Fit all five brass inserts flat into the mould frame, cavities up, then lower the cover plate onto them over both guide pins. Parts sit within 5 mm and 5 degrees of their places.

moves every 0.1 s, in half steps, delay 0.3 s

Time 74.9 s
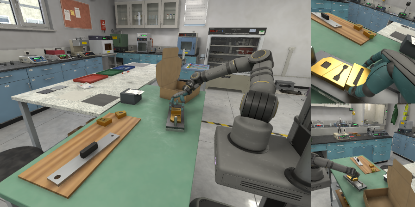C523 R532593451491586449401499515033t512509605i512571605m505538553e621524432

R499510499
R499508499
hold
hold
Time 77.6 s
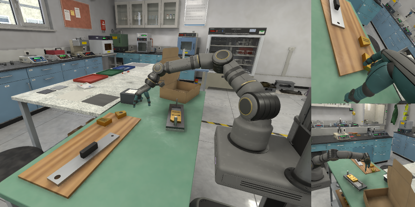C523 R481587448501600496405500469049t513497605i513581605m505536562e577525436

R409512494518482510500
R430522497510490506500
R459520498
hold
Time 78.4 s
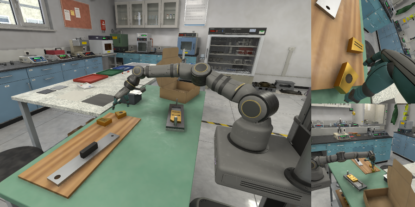C523 R454590446489598517414500448049t513497605i513581605m505536562e553539428

R503540503t500503501i500497501
R503552503500498500500t500510501i500490501m500500498
R501548501t500501500i500499500m500501500
R501530501t500507500i500493500m500500499
Rt500496499i500504499m500500501
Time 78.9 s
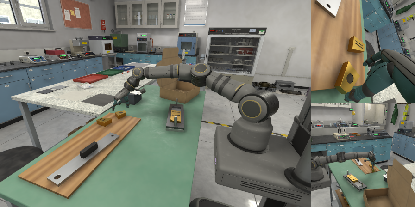C523 R454592446489598518414499449047t513498605i513580606m505536562e553539428

Rt500503500i500497500
Rt500496499i500505499
R500500500
hold
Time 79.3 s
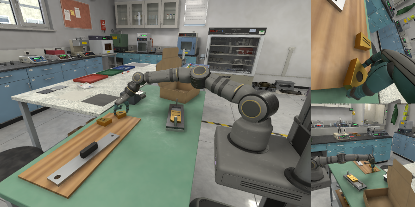C523 R454598447489598517415499448039t513504605i513574606m505537562e553542429

Rt500504500i500495500
hold
Rt500505500
Rt500504500i500495500
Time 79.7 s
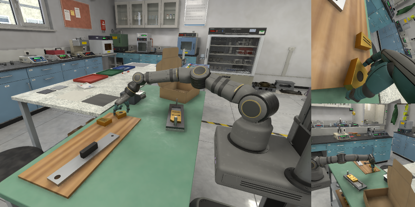C523 R454598447489598518415499448044t513500604i513578605m505537562e553542429

Rt500503500i500495500
Rt500503500i500501500
Ri500497500
Rt501511499i501488499m500500498
Rt501518498i502479497m500500497
Rt501520498i502479497
R500496500t501522497i502477496m500500497
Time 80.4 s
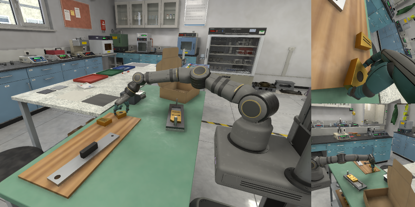C523 R454598447489598518415499448033t513508604i513571605m505537561e553542429

R500488500
R500476500m500500497
R500456500
R501444499
R501436499m500500498
R501444499
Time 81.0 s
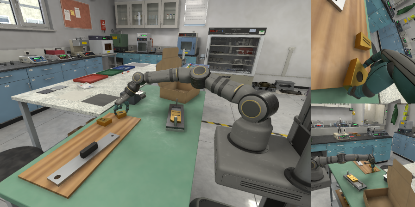C523 R454598447489598518415500448033t513508605i513570605m505537557e553542429

hold
Rm500501498
hold
hold
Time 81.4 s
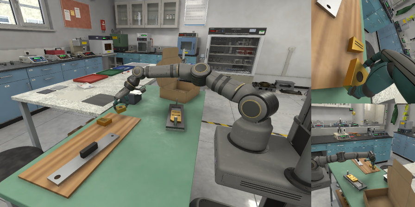C523 R454589447489598518415500448033t513508605i513570605m505537555e554538428

hold
hold
R501496501
hold
R503496500
R503496500
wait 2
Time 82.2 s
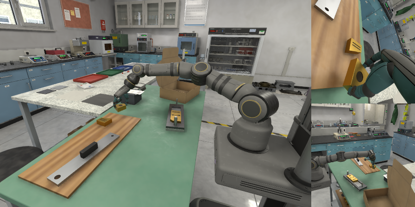C523 R454587447489598518415500448033t513508605i513570605m505538553e553538428

hold
R523490504500510500500
R544486507500520500500
R556486510500534500500e572434521
R554492508500542500500e564430506
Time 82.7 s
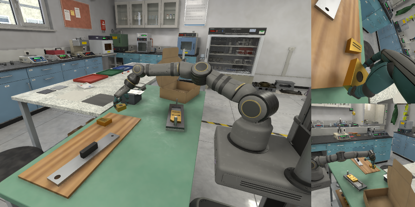C523 R454587447489598518415499448033t513508605i513570605m505538553e554537428

R544496505499548501500
R537496504500550500500
R533496505500552500500
R531496504500552500500
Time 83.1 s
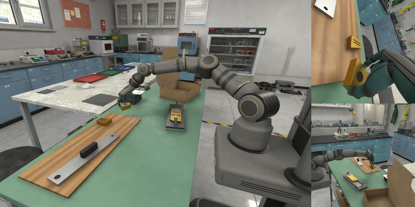C523 R461586448491598519408500461033t513508605i513570605m505538553e563529431

R530496505500552500500
R530494505500552500500
R530494505500552500500
R530494505500552500500
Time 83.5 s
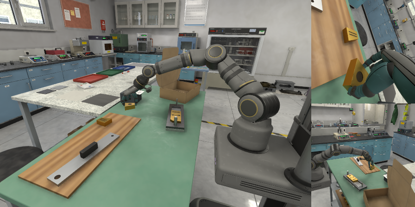C523 R467586449497598521401500489033t513508605i513570605m505538553e567518425

R530494505500552500500
R530494505500552500500
R530494505500552500500
R530494505500552500500
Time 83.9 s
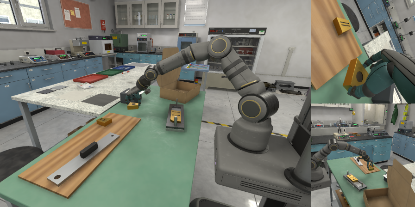C523 R472586450503598521402500517033t513508605i513570605m505538553e565509415

R529494507501552501500
R530494508501552501500
R530496508500552500500
R532496507500552500500
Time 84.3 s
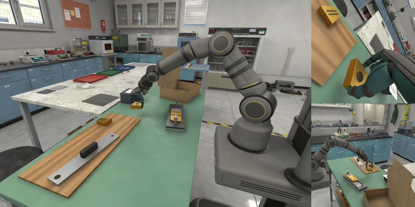C523 R477586450509598519411500545033t513508605i513570605m505538553e563505406

R530496505500552500500
R530496505500552500500
R530496505500552500500
R530496508500552500500
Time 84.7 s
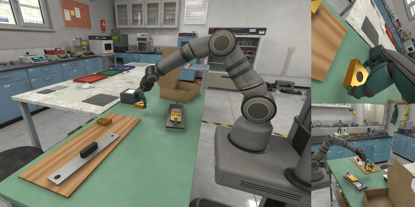C523 R482586452514598515427500568033t513508605i513570605m505538553e561504400

R530496508500552500500
R532496507501552499500
R532496507501550499500
R530498505501550499500e486512504
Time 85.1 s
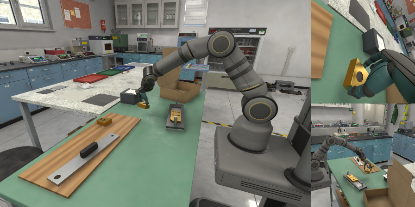C523 R487586452517598511450500587033t513508605i513570605m505538553e559505397

R530498508500550500500
R532496507500552500500
R532496507500552500500
R532496507500552500500
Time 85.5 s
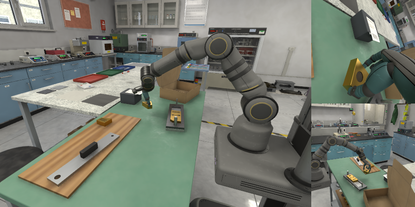C523 R492586453520598506476499597033t513508605i513570605m505538553e556506397

R532496507500552500500
R532498507500552500500
R532496507500552500500t502522497
R532498507500550500500
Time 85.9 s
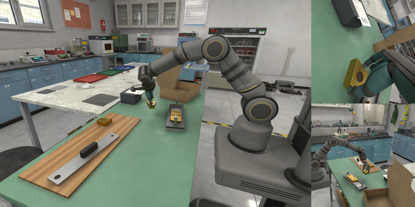C523 R497586454521598499505499600033t513508605i513570605m505538553e554508398

R532496507500550500500
R533496508499550499500
R533496508499552499500
R533496508500552500500
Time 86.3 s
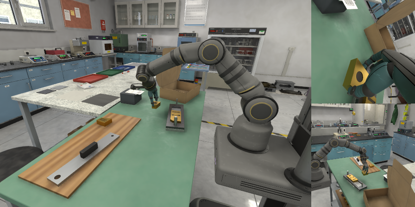C523 R502586455519598493534500594033t514508605i513570605m505538553e552511399

R532498507500552500500
R532496507500552500500
R532496507500552500500
R533496508500550500500
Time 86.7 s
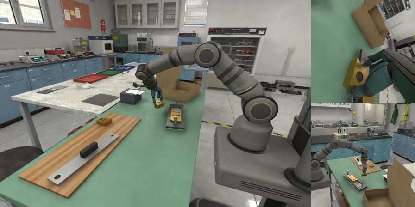C523 R507586456517598488559500581033t514508605i513569605m505538553e550514401

R534496507500550500500
R534496507499550499500
R533496505499552499500
R532498507500552500500
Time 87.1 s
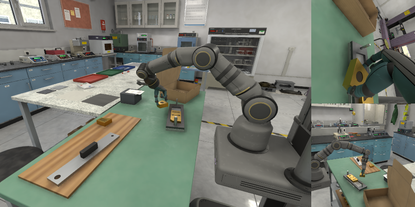C523 R512586457512598484580500560033t514508605i513569605m505538553e549517404

R532498507500552500500
R534498507500550500500
R534498507500550500500
R537496506501552499500
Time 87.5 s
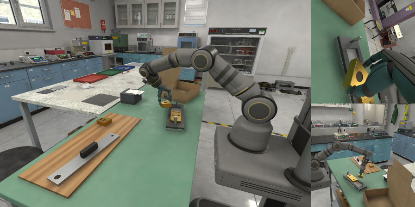C523 R517586458507598480594500535033t514508605i513569605m505538553e549519408

R544498507501552499500
R554502508499548499500
R559512509499536499500e527486518
R554520508
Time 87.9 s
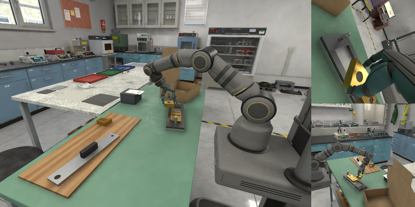C523 R522586459501598479600500507033t514508605i513569605m505538553e550520411

R537518506500508500500
hold
Rt500522497
hold
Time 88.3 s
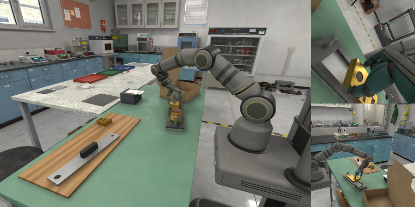C523 R531588460497598479599499485033t514508605i513569605m505538553e554518414

hold
R503502497500498500500
R503508494499494501500
R503514494
R500518497
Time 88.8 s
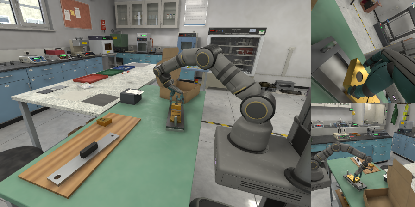C523 R533589460497598479599500484033t514508605i513569605m505538553e555517414

R501518499
R500518500
R501514499
R500512497
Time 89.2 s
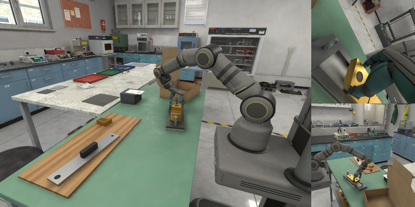C523 R533592460497598479599500486033t514508605i513569605m505538553e555517414

R498512496
R500512494
R500510497
R500506497
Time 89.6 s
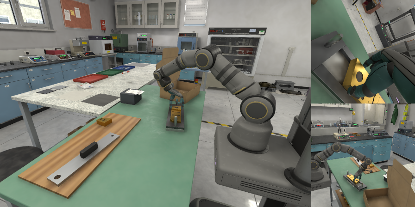C523 R534595459497598479599500487033t514508605i513569605m505538553e554518414

R500504497
hold
hold
Rt499517498i501484498
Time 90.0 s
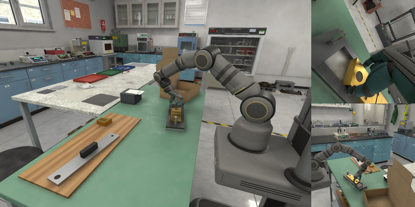C523 R533597459497598479599500487033t514508605i513569605m505538553e554519414

Rt499506500i500494500
R500498497t500499500i500501500
R500494497t500499500i500501500
R496478496t500498500i500502500
R484464494t500498500i500502500
R457454485501492499500t500495500i500506500m500500501
R429456477503484500500t499492500i500509500m500499505
R418466472503470500500m500500505
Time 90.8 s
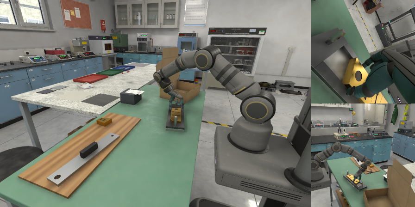C523 R533596459497598479599500487037t514505605i513572605m505538553e554518414

R422480473503460500500m500500505
R434490478503452500500t499499500m500500505
R441494479503450500500
R445496480504450501500
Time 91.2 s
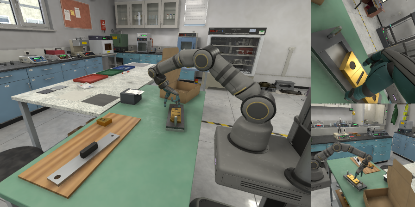C523 R524589456499598480600500494048t514498605i513580605m505537557e552519412

R447498482504450501500
R447498482504450501500
R447498482504448501500
R447498482503448503500
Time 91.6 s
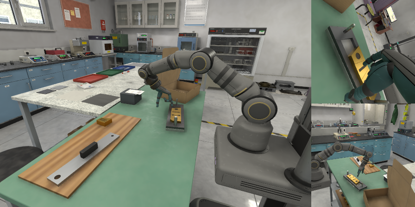C523 R514588452504598482598500521050t513497605i513581605m505537562e548521407

R448498483503448503500
R448498483503448503500
R449498482503450503500
R448496480503450503500i499500500
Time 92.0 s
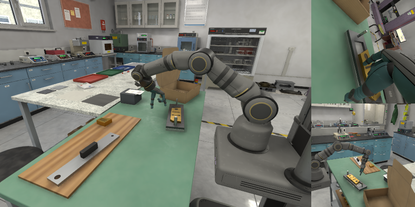C523 R506588449508599486588500548050t513497605i513581605m505537562e545521403

R448496480503450503500
R448496480503448503500
R449498482502448504500
R448498483502448504500e505488488
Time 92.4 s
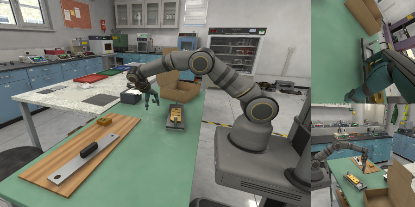C523 R498588446510599490571500570050t513497605i513581605m505537562e544520399

R448498483502450504500e507490493
R448498483503450505500
R449498482502450504500
R449498482502448504500
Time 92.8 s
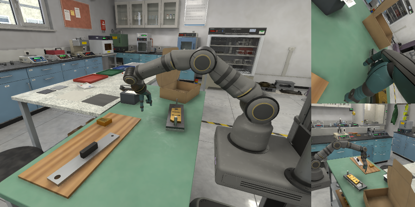C523 R489587443511599494548500588050t513497605i512581605m505537562e544518395

R449498482500448506500
R448496483500448506500
R449496482500450506500
R449496482499450504500
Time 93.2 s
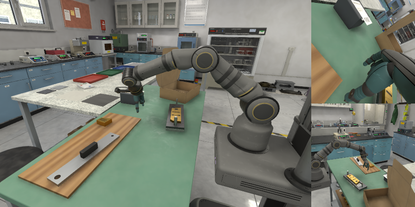C523 R481587441510599498521500598050t513497605i512581605m505537562e545517394

R449498482499450504500
R450498484499448504500
R450498484499448504500
R450498484499448504500
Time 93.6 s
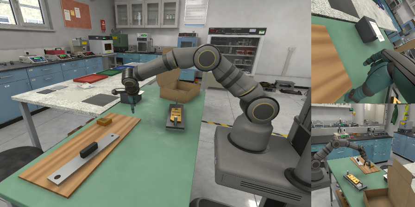C523 R472587438508600501493500600050t513497605i512581605m505537562e546516393

R450498484499450504500
R448498483499450504500
R450498484499450504500
R448498483497448506500
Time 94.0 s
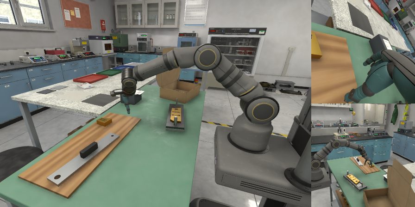C523 R464587435505600502464500593050t513497605i512581605m505537562e546515394

R450496484496448504500
R450496484497448503500
R445498483497450503500
R435500480497452503500
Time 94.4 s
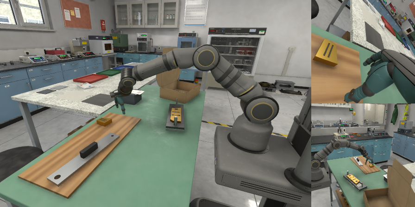C523 R456587432503600502440500580050t513497605i512581605m505537562e546517396

R426504477497458503500
R429514477497470503500
R442522481
R462520488
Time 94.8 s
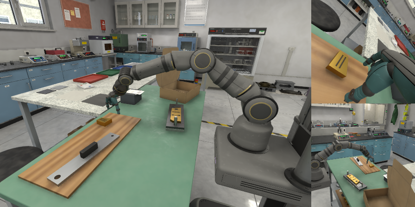C523 R447586429501600501420500560050t513497605i512581605m505537562e544521401

hold
hold
hold
hold
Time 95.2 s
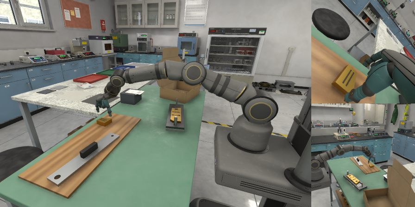C523 R436589426500600500413500549050t513497605i512581605m505537562e538534401

hold
R503520500500498500500i500499500
R503540500500496500500t500506501i500494501
R503552500t500501500i500498500
R503546500t500503500i500496500
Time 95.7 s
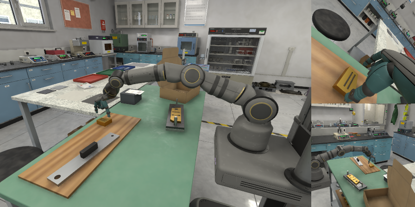C523 R435590425500600500413499549050t513497605i512581605m505537562e537535401

R503530500t500510501i501490501m500500498
Rt500499500i501500500m500500501
Rt500498499i500504499
R500502500i500507499
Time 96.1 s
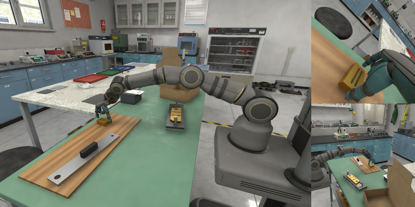C523 R436597425500600500412500547044t513500605i512576606m505537562e537537402

Ri500504499
Ri500501500
hold
Rt500505500i500494500
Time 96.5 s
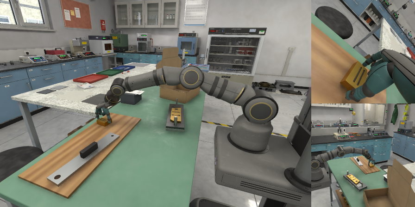C523 R436598425500600500412499547045t513500605i513579605m505537563e537537402

hold
Rt500505500i500495500
Rt500505500i500494500
Ri500494500
Rt500504500i500499500
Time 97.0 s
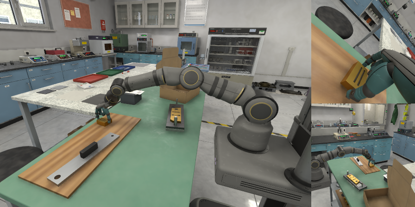C523 R436598425500600500412500547040t513503604i513575605m505537563e537537402

R501498501t500502500i500496500
Rt501510500i501488500m500500498
Rt501517499i501480498m500500497
Rt501520498i502478497
R501496501t501521497i502478497m500500497
R501488501
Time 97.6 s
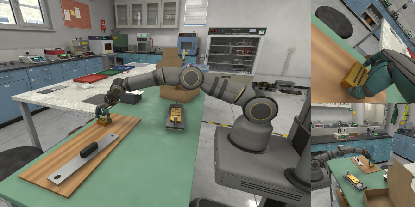C523 R436598425500600500412500547034t513508604i513571605m505537562e537537402

R500476500t501521497m500500497
R500456500i501478496
R500442500
R501432501m500500498
